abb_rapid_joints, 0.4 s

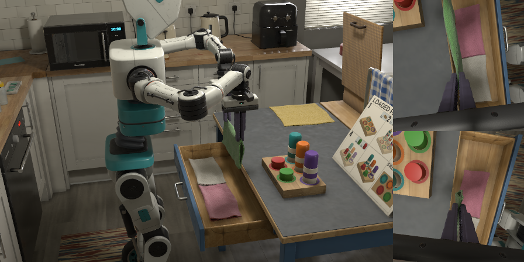R joints 98 66 -92 117 -84 94 -41, 398 -298 1006, 0 0 -100, -100 -2 0, 5. L joints 97 4 -91 91 98 -79 -2, 393 -103 1006, 0 -17 -98, -100 -2 0, 5. Torso joints 398. Base. Camera 3 -1851 1776, 13 90 -42, 99 -16 -3
T_ROB_R: MoveAbsJ [98.4,66.3,-91.6,116.5,-84.2,93.6,-40.8], vmax, fine, tool0;
T_ROB_R: g_MoveTo 5.3;
T_ROB_L: MoveAbsJ [97.5,3.6,-91.1,90.8,97.8,-79.2,-1.8], vmax, fine, tool0;
T_ROB_L: g_MoveTo 5.3;
Set_torso [397.6];
Set_base [0.0,0.0,0.0];

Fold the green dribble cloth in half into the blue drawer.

T_ROB_R: MoveAbsJ [94.1,72.3,-93.5,116.0,-88.6,89.8,-47.5], vmax, fine, tool0;
T_ROB_R: g_MoveTo 6.2;
T_ROB_L: MoveAbsJ [93.7,-3.4,-93.6,84.6,94.3,-76.3,-1.1], vmax, fine, tool0;
T_ROB_L: g_MoveTo 6.2;
